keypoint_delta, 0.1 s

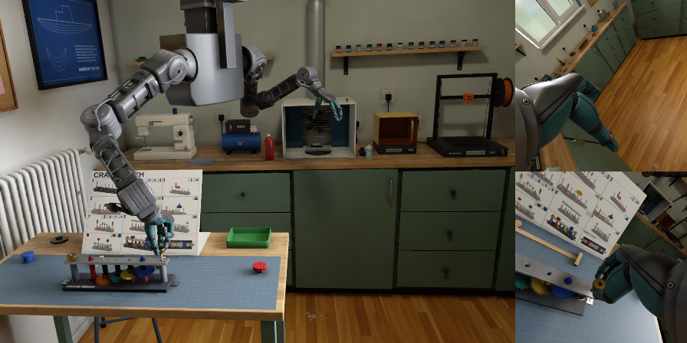R -310 536 1103, -1 100 0, 26 1 97, 20, tips 15 28 124, 24 63 125, 6 63 125, -10 43 56. L 300 306 1902, 0 100 0, -81 0 58, 96, tips 15 12 123, 21 -106 124, 4 -106 125, -13 -107 122. Base. Camera 660, -1 28 96, 100 5 0

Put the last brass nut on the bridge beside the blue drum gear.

R501506499503499517495499487t502518495i499491497m500493497r500500500 L500500500 B500500500
